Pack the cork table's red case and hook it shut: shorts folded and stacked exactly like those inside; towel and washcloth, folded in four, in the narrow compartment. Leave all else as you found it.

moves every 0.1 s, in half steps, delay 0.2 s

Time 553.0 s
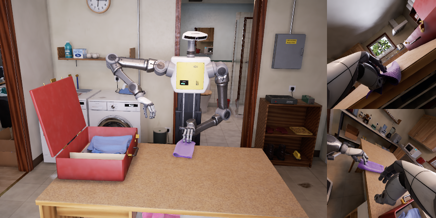C516 R478639690511599492575486436043t514521634i525581635m506581635r489582632e401548764 L545680675487567427512574566000t518455632i532442634m507436635r489442632e630655772

L507488529504502499500t505464480
L508490529504502499500t505464480
L508488529504500499500t505464480r500501500
L506488531504500499500t505464480
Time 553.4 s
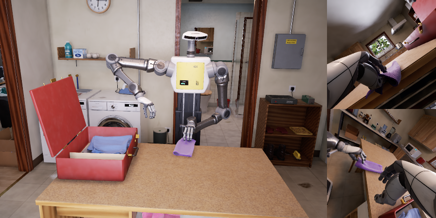C516 R478638690511599492575486436043t514521634i525581635m506581635r489582632e401548764 L546678681487570430513572569000t518454632i532441634m506436635r489443632e631654777

L507488529504500499500t505464480i490519492
L507490529504500499500t505464479m500516493
L507490527t505464479
L507490527502500499500t505463479m499516493r500501500
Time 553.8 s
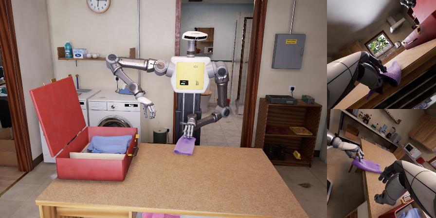C516 R478638690511599492575486436043t514521634i525581635m506581635r489582632e401548764 L547676686487572432513569571000t518454633i532442634m506436636r489444632e632653782

L506490524504500499500t505463479i490519491
L506490524504500499500t505462479
L506488524t505463478i493522489
L508490525502500499500t505462478i499526488
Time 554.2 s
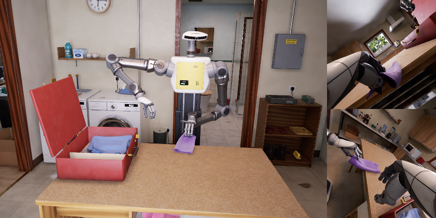C516 R478638690511599492575486436043t514521634i525581635m506581635r489582632e401548764 L548674692488574434514567573001t518455633i522438636m506438636r489445632e633651788

L508490525504500499500t505462478
L507490527504500499500t505462478
L506490524504500499500t505462478
L505492518t505462478i496525488
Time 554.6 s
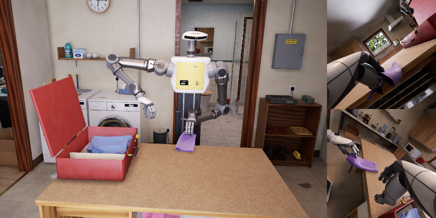C516 R478638690511599492575486436043t514521634i525581635m506581635r489582632e401548764 L549672697488576436514565575000t518455633i524439636m506438636r489445632e633649793

Lt505462478
Lt505462478
Lt505462478r500501500
Lt505462478m499515493
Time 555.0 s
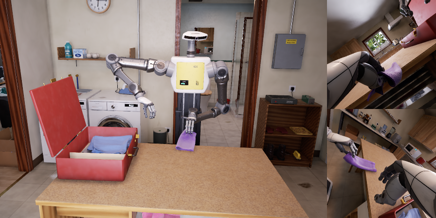C516 R478638690511599492575486436043t514521634i525581635m506581635r489582632e401548764 L549672699488577437515564575000t518455633i526439636m506438636r489445632e634649795

Lt505462478
L501496504t505462478
L500492508t505462478
L500488508499500502500t505462478
L501488504t505462478
L501486498t505462478
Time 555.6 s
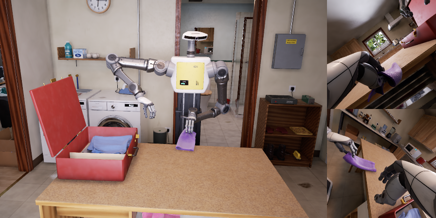C516 R478638690511599492575486436043t514521634i525581635m506581635r489582632e401548764 L549670700488577437514564575000t518455633i526439636m505438636r489446632e633648796

L500484492502500501500t505462478
L499480487504500499500t505462478
L498480483t505462478
L497480482502500499500t505462478
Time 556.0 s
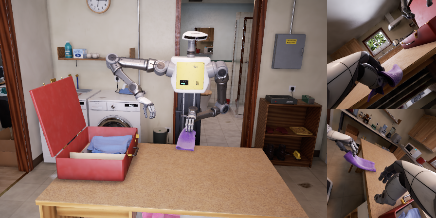C516 R478638690511599492575486436043t514521634i525581635m506581635r489582632e401548764 L549667698488578438514563576000t518455633i526439636m505438636r489446632e631648797

L497480481504500499500t505462478
L499480481t505462478
L499478481504500501500t505462478
L499480481t505462478
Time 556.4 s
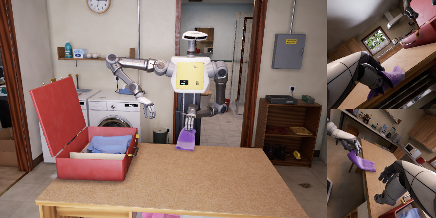C516 R478638690511599492575486436043t514521634i525581635m506581635r489582632e401548764 L548664695488579440515561578000t518455633i526439636m505438636r489446632e628649796

L497482481502500499500t505462478
L498482479505498497500t505462478e475510479
L498482477509498498500t505462478e475514470
L497486474511500499500t505462478e478514461
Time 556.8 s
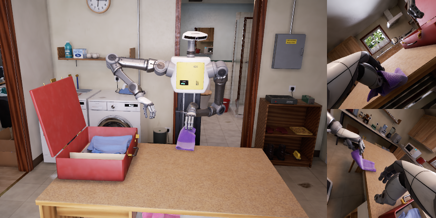C516 R478638690511599492575486436043t514521634i525581635m506581635r489582632e401548764 L547660690489581442515559580000t518455633i526439636m505438636r489446632e623651793

L497488474513500497500t505462478e479514457
L497486474513500497500t505462478e480514453
L497486474511500497500t505462478e480514451
L497490474511500497500t505462478e481512449
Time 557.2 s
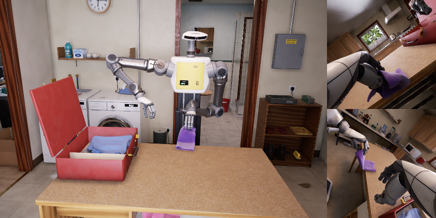C516 R478638690511599492575486436043t514521634i525581635m506581635r489582632e401548764 L546658684490586450516551585000t518455633i526439636m505438636r489446632e619654785

L497492474513500497500t505462478e481510447
L497496474515500498500t505462478e486510438
L497500474518500497500t505462478e489510426
L497506474520500495500t505462478e491508421
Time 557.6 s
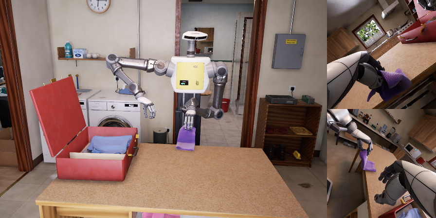C516 R478638690511599492575486436043t514521634i525581635m506581635r489582632e401548764 L545657679492590458517543589000t518455633i526439636m505438636r489446632e616656774

L497508474522500496500t505462478e491506419
L497510474522500496500t505462478e493502419
L496510476522500496500t505462478e495498420
L496510476522500496500t505462478e497494420
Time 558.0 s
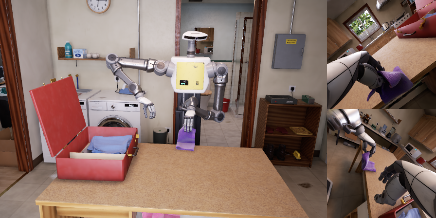C516 R478638690511599492575486436043t514521634i525581635m506581635r489582632e401548764 L544659674494596472518529594000t518455633i526439636m505439636r489446632e615657758

L498510477522500496500t505462478e497492422
L498512477522500496500t505461478e494492432
L498512479519498497500t505461478e491492442
L497512481519498497500t505461478e491490450
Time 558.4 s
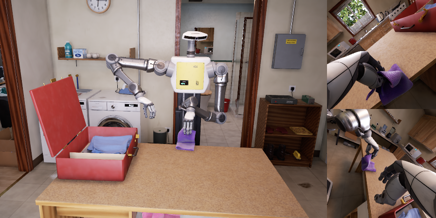C516 R478638690511599492575486436043t514521634i525581635m506581635r489582632e401548764 L543662670497599485519515597000t518455633i526440636m505439636r489446632e615656746

L498514483519500497500t505461478e490490454
L498514483519500497500t505461478e491488456
L498514483518500497500t505461477e491488456
L499512481518500497500t505461477e491486456
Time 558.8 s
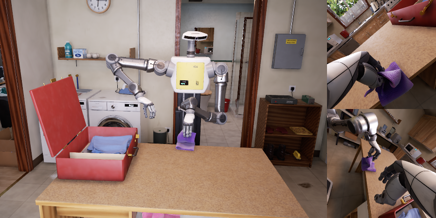C516 R478638690511599492575486436043t514521634i525581635m506581635r489582632e401548764 L542665666499600499518501598000t518455633i526439636m505439636r489446632e613654735

L499514481519500497500t505461477r500501500e491486456
L498514483519500497500t505461477e491486456
L498512483518500497500t505461477e493484457
L500512485518500497500t505461477e494484461
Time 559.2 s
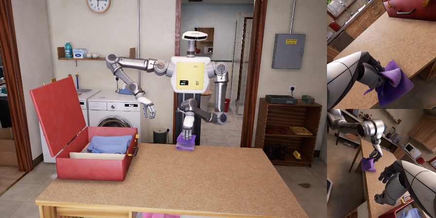C516 R478638690511599492575486436043t514521634i525581635m506581635r489582632e401548764 L542669662502599515518485597000t518455633i526439636m505439636r489446632e612651725

L500512485516500496500t505461477i494525488e496484463
L499512487513500497500t505461477e497486466
L499512487513500497500t505461477e499486466
L501512490515500498500t505461477e499484466
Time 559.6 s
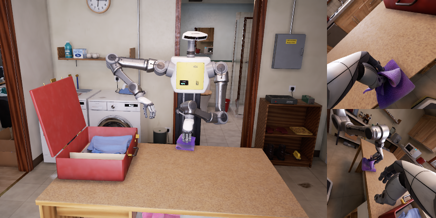C516 R478638690511599492575486436043t514521634i525581635m506581635r489582632e401548765 L541671660505596526518474595000t518455634i526439636m505439636r489446632e611648717

L499512487515500498500t505461477e499482466
L499512489513500497500t505461477e498482468
L499512489513500497500t505461477e498484468
L502508492t505460477e498488479
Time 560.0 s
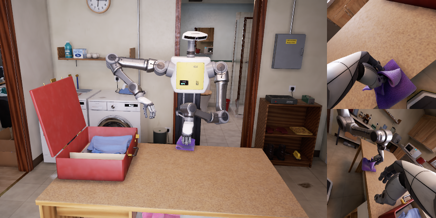C516 R478638690511599492575486436043t514521634i525581635m506581635r489582632e401548765 L541674657507593536517463591000t518455634i526439636m505439635r489446632e611645711

L503502497504500501500t505460477e499494489
Lt505460477m500514493
Lt505460477
Lt505460477
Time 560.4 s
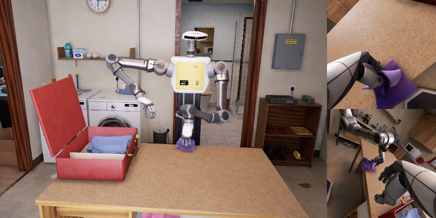C516 R478638690511599492575486436043t514521634i525581635m506581635r489582632e401548765 L541675656507591540517459590000t518455634i526439636m505440635r489446632e611644708

Lt505460477
Lt505460477
L502498501504498499500t505460477
L502498501511498497500t505460477e494488478
L501498498516498496500t505460477e495480467
L501498496518498497500t505460477e495480467
L501498498518498497500t505460477e493480471
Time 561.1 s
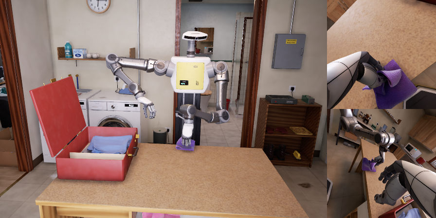C516 R478638690511599492575486436043t514521634i525581635m506581635r489582632e401548765 L541675656508589544516455588000t518455634i526439636m504440635r489446632e611642705

L502498501518498497500t505460477e493480473
L502498499515498498500t505460477e493480473
L502498499515496498500t505460477e495480474
L501498498511498499500t504467483i495520491m501511495r500499500
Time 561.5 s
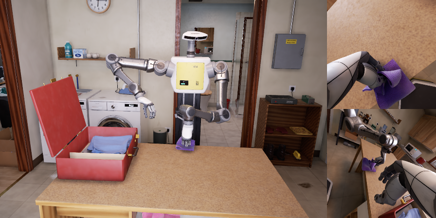C516 R478638690511599492575486436043t514521634i525581635m506581635r489582632e401548765 L540675656509583555513444582000t518455634i526440636m504441635r489446632e610638700

Lt501484494i497510496m502505498r500495500e503486480
L501498502502500501500t500501500i497501499m502500500r500493500
Lt499504501i497499500m501499500r500494500
Lt499504500m501499500
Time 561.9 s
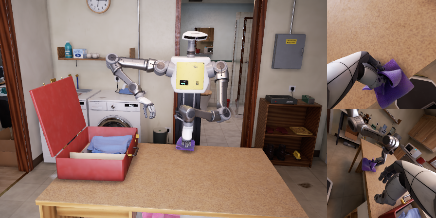C516 R478639690511599492575486436043t514521634i525581635m506581635r489582632e401548765 L540675656510579561512439578000t517456634i527440636m506440635r489443632e610636696

Li499501500
Lt499504499i499499499m501497499r500497500e502494492
L502498501i500498499
Lm500497500e505492489
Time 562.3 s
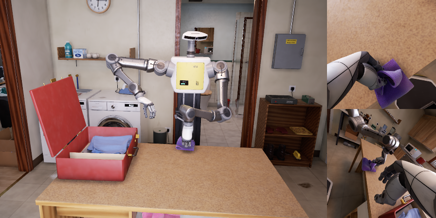C516 R478638690511599492575486436043t514521634i525581635m506581635r489582632e401548765 L540675656509579561512438578006t517461635i525438636m507439636r489439632e610636696

Li501497500m499497500r500497500
Lm499498501
Lt500502500i500497500m500498500r500497500e505490489
Li500497500m500498500r500497500e509486482
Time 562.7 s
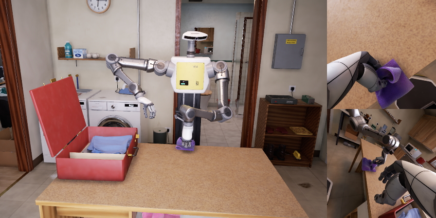C516 R478638690511599492575486436043t514521634i525581635m506581635r489582632e401548765 L540675656509579561512438578013t516464634i525435635m507435635r489435632e612635695

L502496501
Lt499503500i500497500m500497500r500497500e509486484
L502496501
Lt499505500i500496500m500496500r500496500e509484482
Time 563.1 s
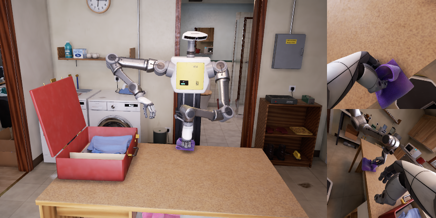C516 R478638690511599492575486436043t514521634i525581635m506581635r489582632e401548765 L540675656509579561512438578017t516466634i525432635m506433635r489432632e613633693

L502498501
Le506488487
Li500499500m500498500r500498500
Lt500502500i500498500m500497500r500497500
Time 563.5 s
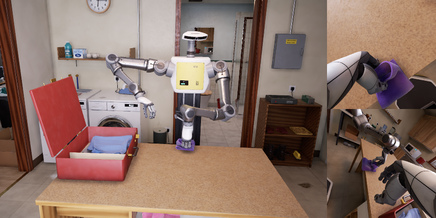C516 R478638690511599492575486436043t514521634i525581635m506581635r489582632e401548765 L540674656509579561512438578027t515471634i525428635m506428635r489427632e616630689

Lr500498500
L500496494496500501500
L499496487494500500500t500501500i500499500
L498498483492500500500
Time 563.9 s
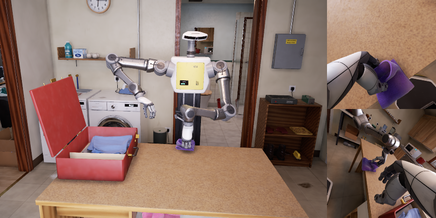C516 R478638690511599492575486436043t514521634i525581635m506581635r489582632e401548765 L540674655509579561512438578031t515473634i525426635m506425635r489425632e616630689

L499500481493500502500
L499500481493500502500
L501500482491500502500t500501500m500499500r500499500
L498500483491500502500
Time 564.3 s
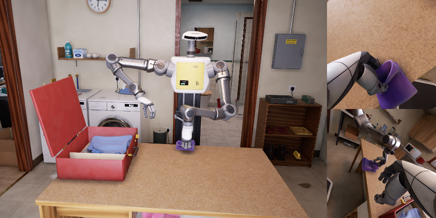C516 R478638690511599492575486436043t514521634i525581635m506581635r489582632e401548765 L540674651509582557512442581032t515473634i525425635m506425635r489425632e616628688

L498498483491500502500
L499498481491500502500
L501498482491500502500t500502500i500497500m500498500r500498500
L501486488489500501500
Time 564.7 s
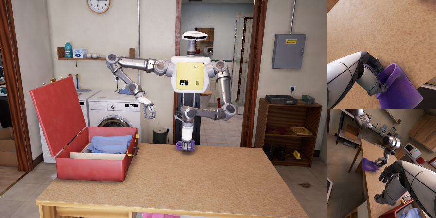C516 R478638690511599492575486436043t514521634i525581635m506581635r489582632e401548765 L539675647508585552513447584033t515474634i525425635m507424635r488424632e616628687

L502472494485500502500
L502462499481500503500t499503500i500497500m500497500r500497500
L504460501480500505500t500502500i500499500m500498500r500498500
L504460501481500503500t499504500i500497500m500497500r500496500
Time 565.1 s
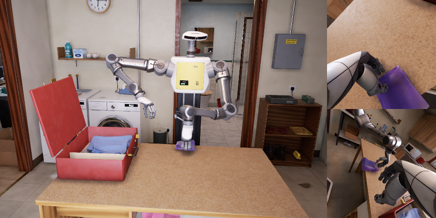C516 R478638690511599492575486436043t514521634i525581635m506581635r489582632e401548765 L539671644507589544513455588037t514476634i525422635m507422635r488422632e617627687

L504462501481500503500t500502500i500499500m500499500r500499500
L506466510482500503500t499504500i500496500m500496500r500496500
L508472523484500504500t500501500i500499500m500499500r500499500
L510474532485500502500t499504500i500496500m500496500r500496500
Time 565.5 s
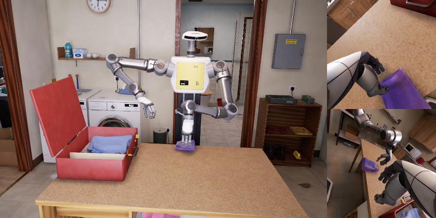C516 R478638690511599492575486436043t514521634i525581635m506581635r489582632e401548765 L539664643505595531514469594043t514479634i525420635m507419635r488418632e621628687

L511474534483500502500t500501500i500499500m500499500r500499500e519506507
L511474534485500502500t499504500i500496500m500496500r500496500e519504507
L512476532485500502500t499505500i500495500m500495500r500495500
L508482523m500496500
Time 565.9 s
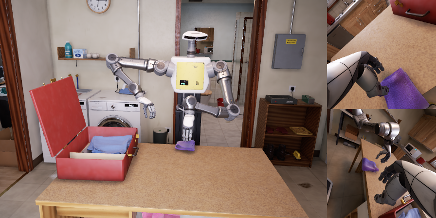C516 R478638690511599492575486436043t514521634i525581635m506581635r489582632e401548765 L541659649503598519515481597050t513482634i525416635m507416635r488415632e625630690

L505492512496500501500
L501498502500500500500
L502500501
hold
